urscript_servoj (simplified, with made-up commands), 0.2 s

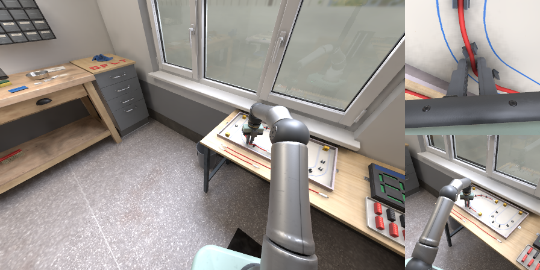R joints 1 56 10 61 -9 67 -5, 698 36 24, -6 -2 -100, 23 -97 0, 13. Torso joints 350. Base. Camera 14 170 658, 72 17 -67, 23 -97 0
servoj([0.0241, 0.9731, 0.1678, 1.0691, -0.1639, 1.1729, -0.0853])
rq_move(226)
set_torso([0.350])
set_base([0.000, 0.000, 0.0000])

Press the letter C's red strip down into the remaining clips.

servoj([0.0335, 0.9461, 0.1793, 1.0567, -0.1606, 1.2141, -0.1177])
rq_move(154)
set_base([0.000, 0.000, -0.0006])
